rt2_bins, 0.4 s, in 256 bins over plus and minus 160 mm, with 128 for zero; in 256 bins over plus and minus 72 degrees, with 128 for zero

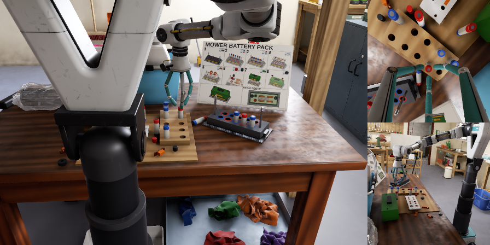R 643 -111 93, 0 0 -100, 98 21 0, 31, tips 0 -22 200, 19 11 199, -19 11 200. Base. Camera -447 -154 596, 88 2 -47, 3 -100 0

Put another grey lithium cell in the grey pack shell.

0 128 127 112 128 128 127 210 128 128 128 128 128 128 128 128 128 128 128 128
